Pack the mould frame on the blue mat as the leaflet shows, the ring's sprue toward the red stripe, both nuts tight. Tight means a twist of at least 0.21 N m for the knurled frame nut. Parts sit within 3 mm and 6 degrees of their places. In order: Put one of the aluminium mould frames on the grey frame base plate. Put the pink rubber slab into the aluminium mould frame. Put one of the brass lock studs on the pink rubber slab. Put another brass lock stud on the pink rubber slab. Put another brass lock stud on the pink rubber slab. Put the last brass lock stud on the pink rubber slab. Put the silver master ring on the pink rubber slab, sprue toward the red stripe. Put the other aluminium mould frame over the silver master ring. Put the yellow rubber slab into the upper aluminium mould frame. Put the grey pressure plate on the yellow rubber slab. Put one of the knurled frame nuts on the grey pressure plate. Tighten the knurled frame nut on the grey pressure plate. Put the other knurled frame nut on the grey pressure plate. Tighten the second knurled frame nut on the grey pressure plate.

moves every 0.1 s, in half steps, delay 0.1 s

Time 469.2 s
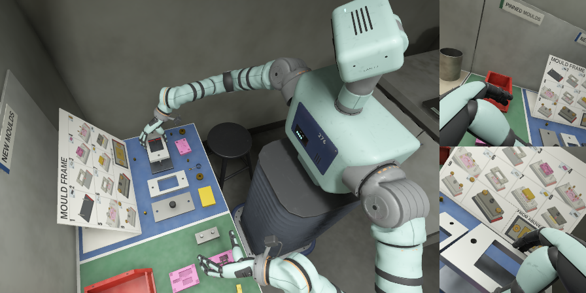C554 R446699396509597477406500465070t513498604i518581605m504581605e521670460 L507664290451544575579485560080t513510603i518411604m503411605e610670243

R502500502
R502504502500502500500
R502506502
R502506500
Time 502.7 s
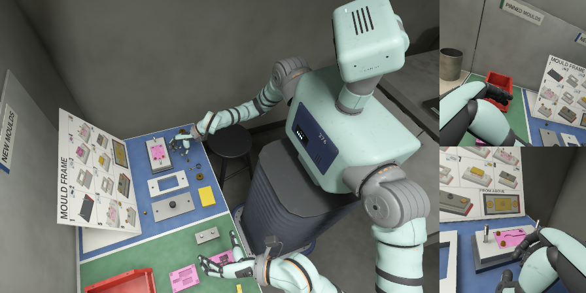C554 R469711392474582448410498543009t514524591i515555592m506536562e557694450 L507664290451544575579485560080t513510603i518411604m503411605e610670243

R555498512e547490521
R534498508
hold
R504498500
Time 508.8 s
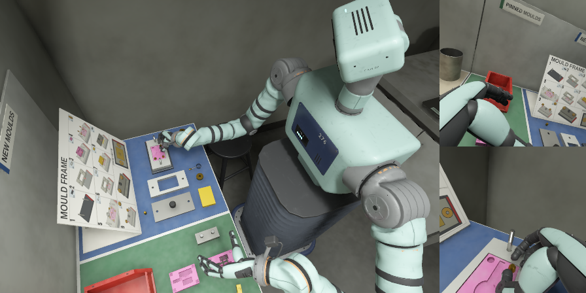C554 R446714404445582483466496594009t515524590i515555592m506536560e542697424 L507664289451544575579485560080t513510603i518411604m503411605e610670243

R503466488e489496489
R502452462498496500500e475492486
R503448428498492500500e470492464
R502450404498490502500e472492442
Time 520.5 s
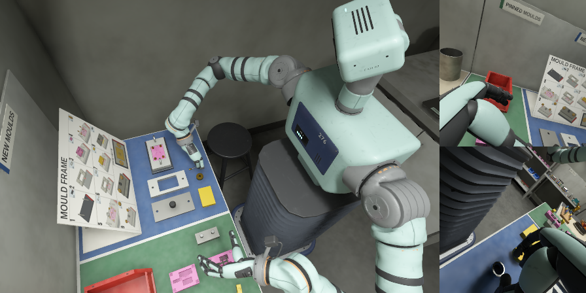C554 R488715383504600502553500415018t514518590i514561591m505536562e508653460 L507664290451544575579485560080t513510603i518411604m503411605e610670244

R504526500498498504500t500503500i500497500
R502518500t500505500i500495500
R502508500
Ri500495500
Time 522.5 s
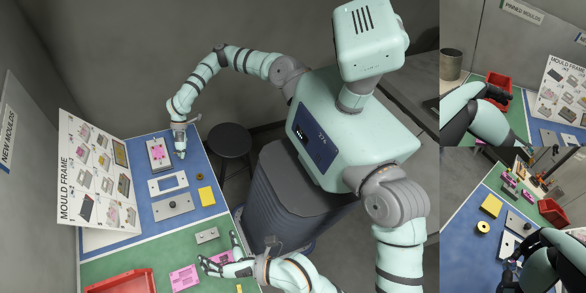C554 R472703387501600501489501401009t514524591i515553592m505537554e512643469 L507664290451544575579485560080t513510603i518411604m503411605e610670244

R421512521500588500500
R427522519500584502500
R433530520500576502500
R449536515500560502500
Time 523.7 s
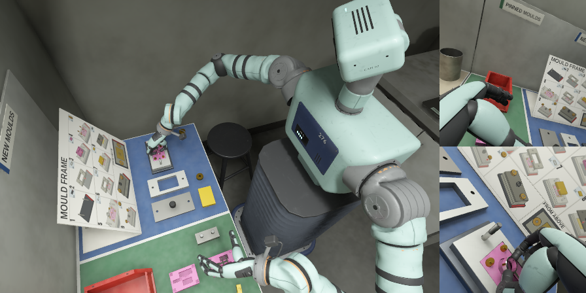C554 R446713394501600500412501452009t514524591i515553592m505537554e510651463 L507664290451544575579485560080t513510603i518411604m503411605e610670244

R502506500
R502506500t500502499
Rt500501500i500499500
Rt500499500i500501500
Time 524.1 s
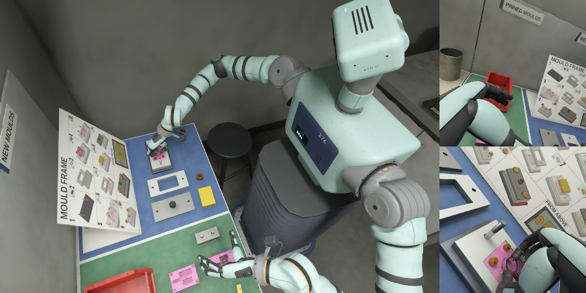C554 R446715394501600501412501452009t514524591i515553592m505537554e510653462 L507664290451544575579485560080t513510603i518411604m503411605e610670244

Rt500498500i500502500
Rt500498500i500502500
Rt500497500i500503500
Rt499494500i499507500m500500501
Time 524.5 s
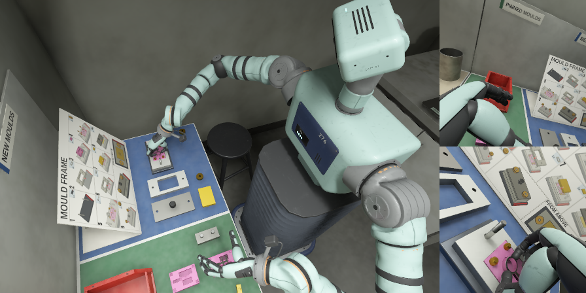C554 R446715394501600501412501452011t514522591i515554591m505537554e510653462 L507664290451544575579485560080t513510603i518411604m503411605e610670244

Rt499494500i498508500m500499504
Rt499495500i498508501m500500505
Rt500498500m500500505
Rt500501500i499504501m500500505
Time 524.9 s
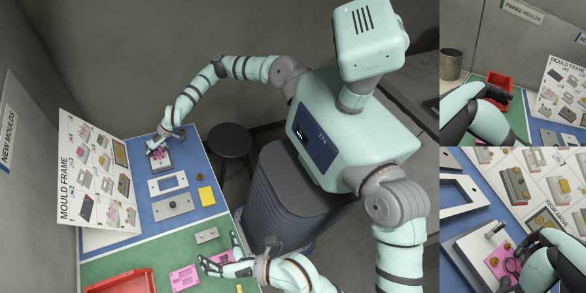C554 R447715394501600501412501452021t513516591i514561591m505537558e510653462 L507664290451544575579485560080t513510603i518411604m503411605e610670244

Rt500502500
hold
Rt501501500i500502501
Ri500501501
hold
Rt500501500i499500501
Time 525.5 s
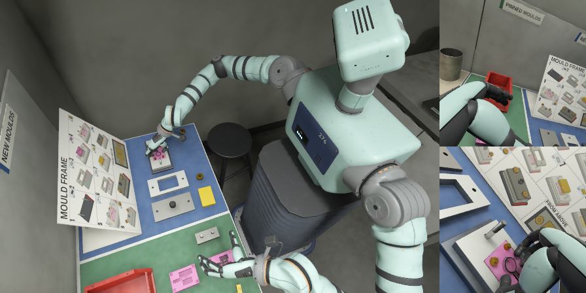C554 R446715394500600501412501452019t514517591i514563591m505537562e510653462 L507664290451544575579485560080t513510603i518411604m503411605e610670244

R502494500
R502484500
R504474498500506500500i500499501
R507470490498518500500i500498500
R511468481496530500500
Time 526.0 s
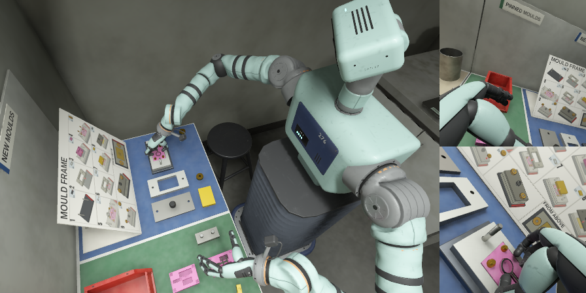C554 R447712394501600501411501454019t514518591i513563592m505537562e510651463 L507664290451544575579485560080t513510603i518411604m503411605e610670244

R516468473494542500500i500499499
R518470471492548499500
R518472469492552499500
R518476467492554499500t499495500i499505500
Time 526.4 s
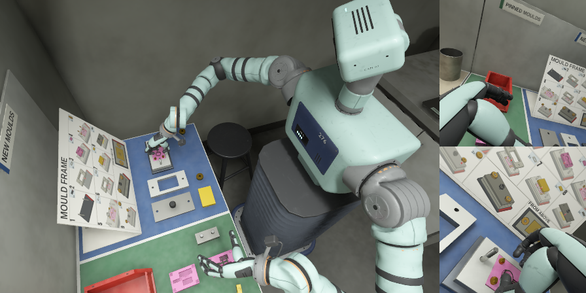C554 R449706388501600496402500482018t514518591i514561592m505537562e509654460 L507664290451544575579485560080t513510603i518411604m503411605e610670244

R520482467492554501500t499490501i499510501
R520488467494552502500t499486507i499515508
R520492465494552502500t500485512i500516513
R520496465494554504500t499483511i500516510
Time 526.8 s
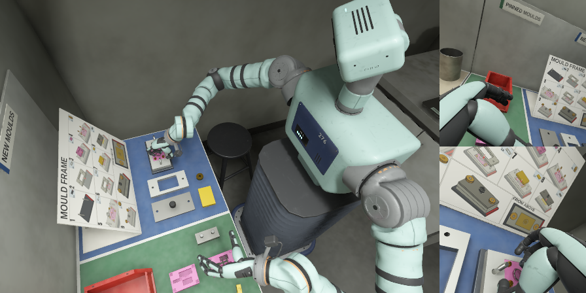C554 R453703381497599490403500522030t513510593i513570594m505537562e506661450 L507664290451544575579485560080t513510603i518411604m503411605e610670244

R522498467494554504500t502484506i500512504e494538430
R522500467494552504500t501491502
R520504465496552506500t500496500i500503500e522558413
R518506465495552508500t499499500e553582389
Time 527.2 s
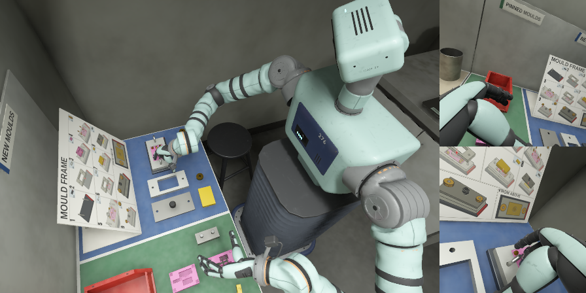C554 R458703373491599487419500559059t514491604i512588604m505537562e506670435 L507664289451544575579485560080t513510603i518411604m503411605e610670243

R518508467495552508500e582588371
R520510471496548506500e588566371
R519512477498542504500e571534394
R515510483500534504500e547512423
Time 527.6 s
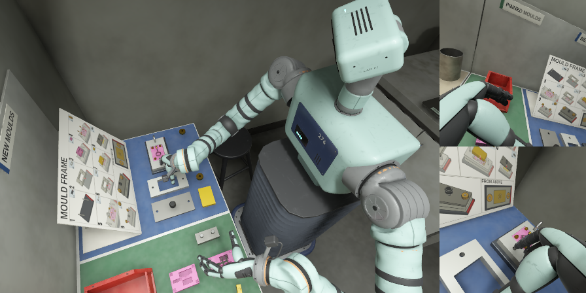C554 R461705365482598488447501585060t513490603i512588604m505537562e521687408 L507664289451544575579485560080t513510603i518411604m503411605e610670243

R511506489500524504500e529504448
R506504494500514504500e518502469
hold
hold
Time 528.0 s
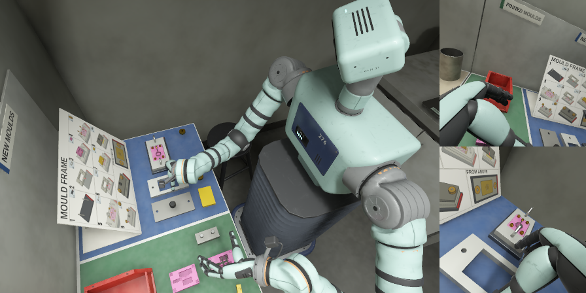C554 R463707362478597491464501593060t513490603i512588604m505537562e529689395 L507664289451544575579485560080t513510603i518411604m503411605e610670243

hold
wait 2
R502498504
R502498506
hold
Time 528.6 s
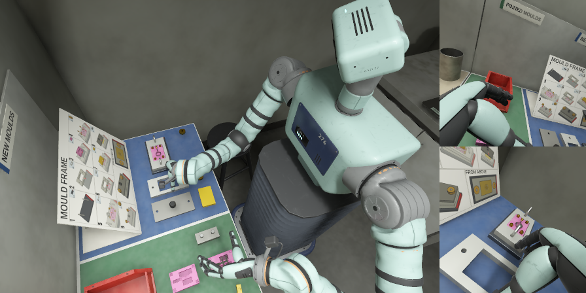C554 R463707362478597491465500594060t513490603i512588604m505537562e530689395 L507664289451544575579485560080t513510603i518411604m503411605e610670243

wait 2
Ri501501500m500500502
Ri502501500m499501515
Ri504501500m498517534
Ri504501500m498537539
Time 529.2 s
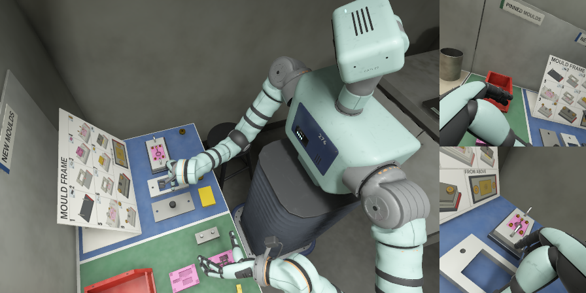C554 R463707362478597491465500594060t513490603i513589604m505536566e530689396 L507664289451544575579485560080t513510603i518411604m503411605e610670243

Rm499547528
Ri502500500m500538511
Rm500522501
Rm500510499
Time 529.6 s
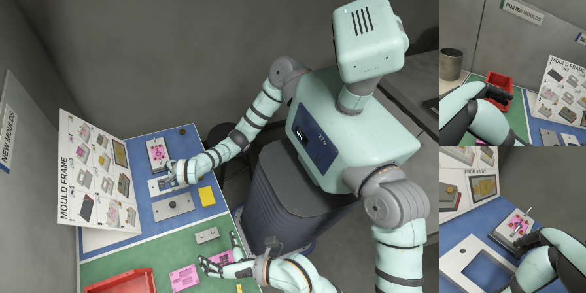C554 R463707362478597491465500594080t513490603i517589604m503580606e530689396 L507664289451544575579485560080t513510603i518411604m503411605e610670243

R500498502
R496514500
R492534499502502500500t500501500i500499500m500498500e492496507
R490542499t500504501i500496500m500495500e494498506
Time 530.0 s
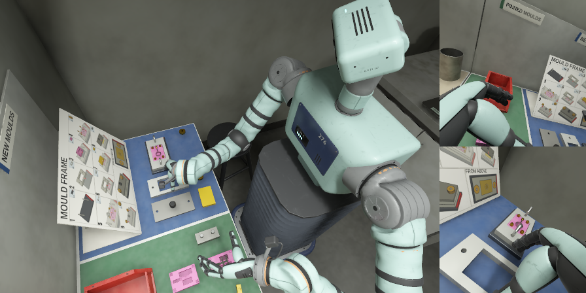C554 R463708362478597491465500594080t513490603i518587605m503589605e529689396 L507664289451544575579485560080t513510603i518411604m503411605e610670243

R490538497t500507501m500495500e496498504
R494526500t500508501i500499499m500495500e498500500
R498510500i500505498m500495500e502500498
R500504500t499500500m500495500
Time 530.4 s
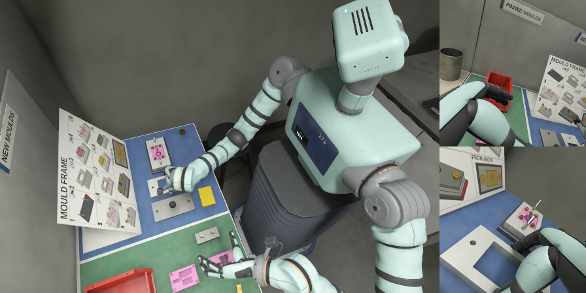C554 R460717362477597493466499594075t513495604i518582606m503584605e528689397 L507664289451544575579485560080t513510603i518411604m503411605e610670243

Ri500504499m500495500
Rt500512501i500496501m500497500
Rt501526501i500487503m500493501
Rt502538497i499479502m500488500
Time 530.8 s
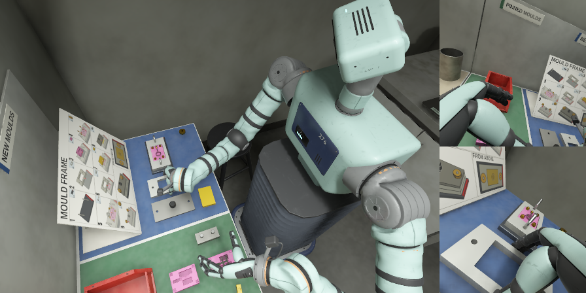C554 R460717362477597493466499594075t512496604i518584606m503582605e528689396 L507664289451544575579485560080t513510603i518411604m503411605e610670243

Rt502535497m500486500
R502498502i499479502
R502482502m500485500
R502462504498498500500
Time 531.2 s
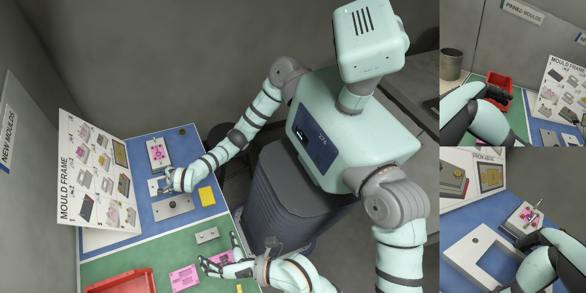C554 R460717362478597493466499594070t513500605i517583606m503583605e528689396 L507664289451544575579485560080t513510603i518411604m503411605e610670243

R499440508498484500500
R497424516500470500500e499502516
R490420527500454502500e485504545
R483422539500438500500e467500580
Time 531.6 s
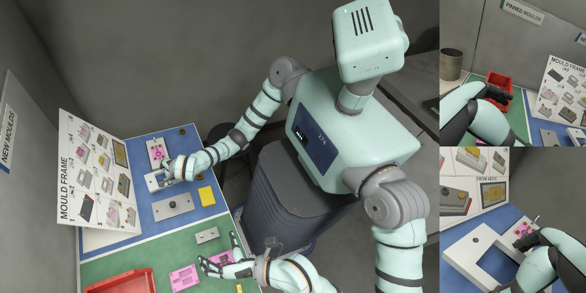C554 R460704363479597488450500587070t513500605i517583606m503582605e529689397 L507664289451544575579485560080t513510603i518411604m503411605e610670243

R479442553500428500500
R474464562500424500500
R473484570500422500500
R473492572500422500500
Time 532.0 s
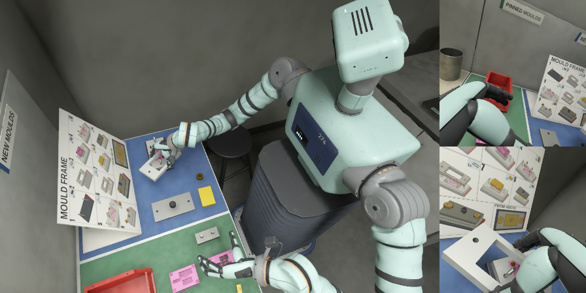C554 R455694375488597479412500548070t513500605i517583606m503582605e521687421 L507664289451544575579485560080t513510603i518411604m503411605e610670243

R473494572500424500500
R471496570498424500500
R472498564498430500500
R474502556498440502500
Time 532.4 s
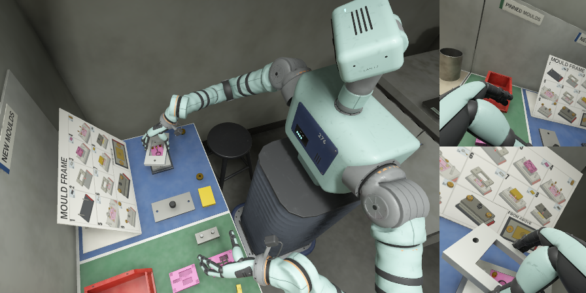C554 R449694389502597477400500491070t513500605i517583606m503582605e519675452 L507664290451544575579485560080t513510603i518411604m503411605e610670243

R481512541498460502500
R491522521500482502500
R500516506500494500500t500534497m501486499
R502506500
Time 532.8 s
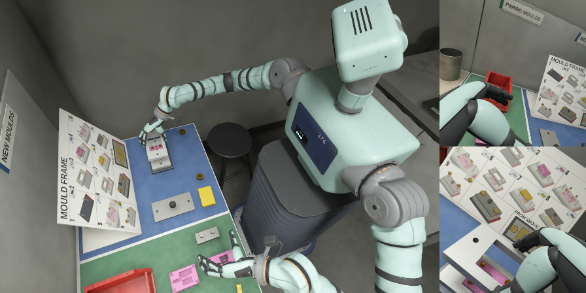C554 R446698397507597477406499466070t513500605i517583606m503582605e521670460 L507664290451544575579485560080t513510603i518411604m503411605e610670243

R502498500
hold
hold
hold
hold
